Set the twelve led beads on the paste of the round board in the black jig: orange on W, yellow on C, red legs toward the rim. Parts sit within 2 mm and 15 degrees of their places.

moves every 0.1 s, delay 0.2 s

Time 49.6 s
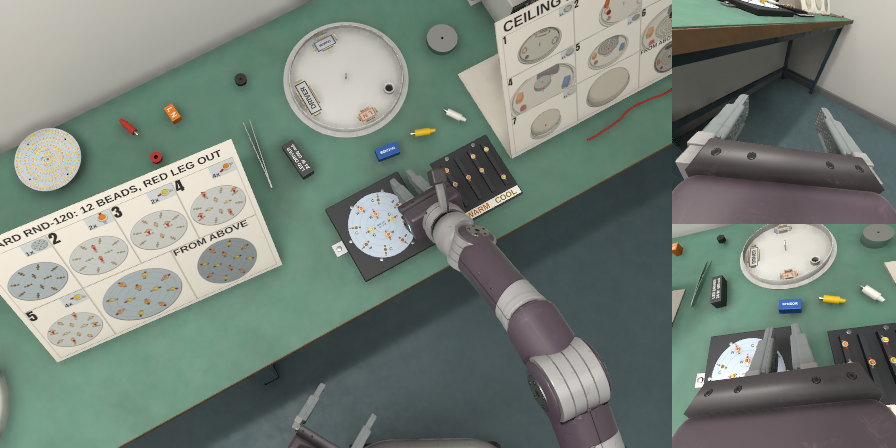C576 R533844358459562567585500553022e579769266 L504871263549527583586499449094e445796225

R534506514500497499500
R525508511501497500500
R515505506
R507501502
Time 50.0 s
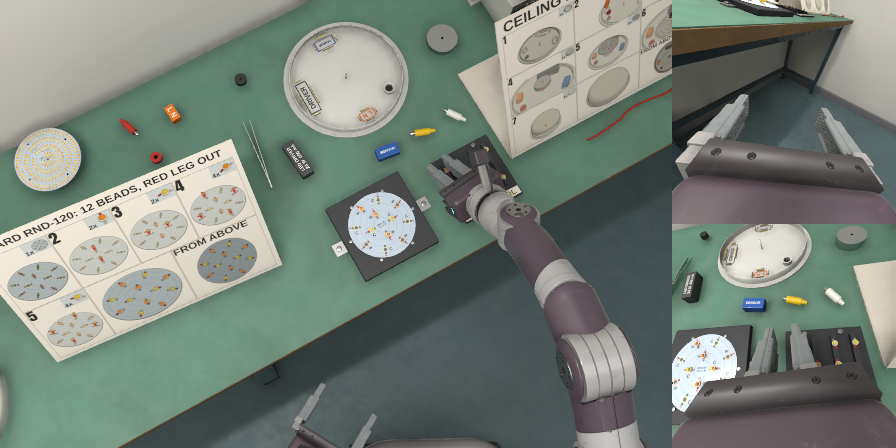C576 R547847365455562564582500558022e587772272 L504871263550526583586499449094e445796225

R502499500500500500500
hold
hold
hold
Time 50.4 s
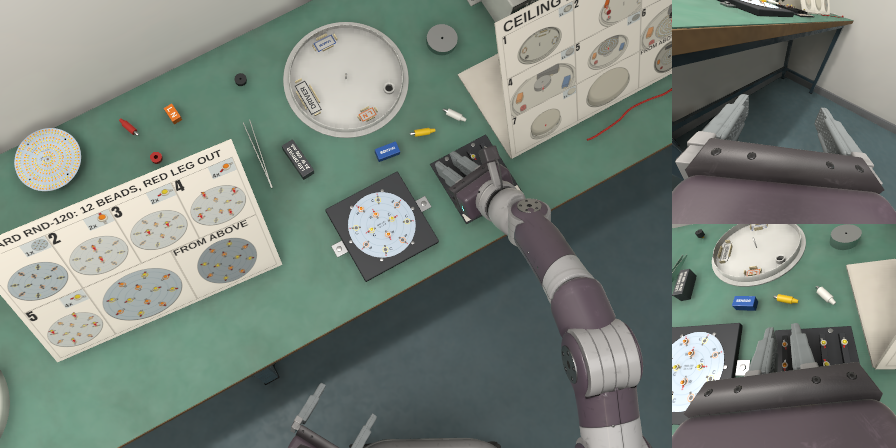C576 R549848365454562564581500558022e588773272 L504871263550526583586499449094e445796225

hold
R500501499
R499504498
R499504498
R500503499
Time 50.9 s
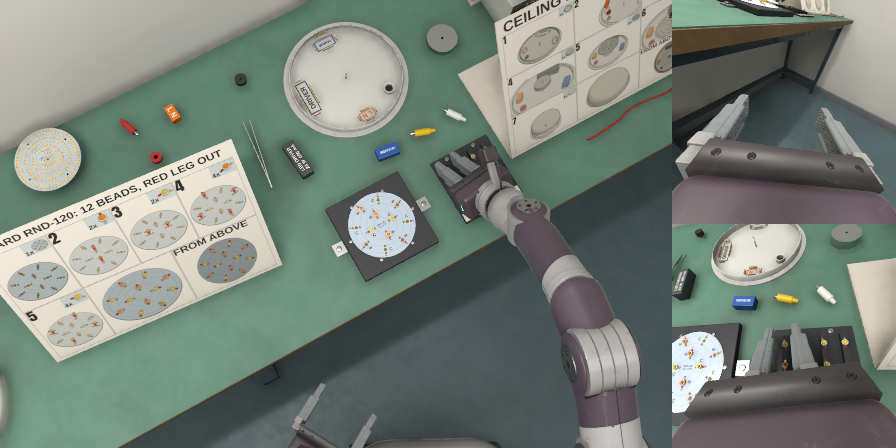C576 R549849365455562564581500558022e588774272 L504871263550526583586499449094e445796225

hold
R501500499
hold
R501499499500500500485
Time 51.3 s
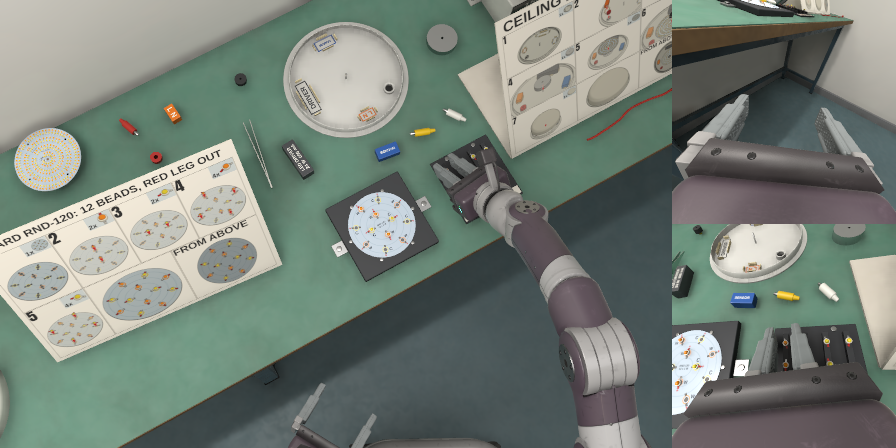C576 R548850365455562564582500558022e588774273 L504871263550526583586499449094e445796225

hold
hold
hold
hold
